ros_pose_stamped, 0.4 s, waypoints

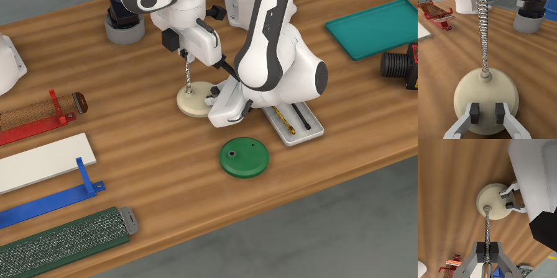R 285 86 143, 0 -1 -100, 92 38 0, 7. L 321 136 31, -56 -67 -49, -77 64 0, 22. Camera 1402 -206 1188, -63 19 -76, 31 95 -2
right_pose: {position: {x: 0.2848, y: 0.0856, z: 0.1431}, orientation: {x: 0.555, y: 0.832, z: -0.003, w: 0.005}}
right_gripper: {position: 0.0073}
left_pose: {position: {x: 0.3211, y: 0.1356, z: 0.0307}, orientation: {x: 0.365, y: -0.784, z: 0.212, w: 0.456}}
left_gripper: {position: 0.0217}

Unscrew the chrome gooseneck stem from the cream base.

right_pose: {position: {x: 0.2847, y: 0.0866, z: 0.1430}, orientation: {x: 0.522, y: 0.853, z: -0.002, w: -0.001}}
right_gripper: {position: 0.0223}
left_pose: {position: {x: 0.3199, y: 0.1357, z: 0.0268}, orientation: {x: 0.367, y: -0.784, z: 0.210, w: 0.455}}
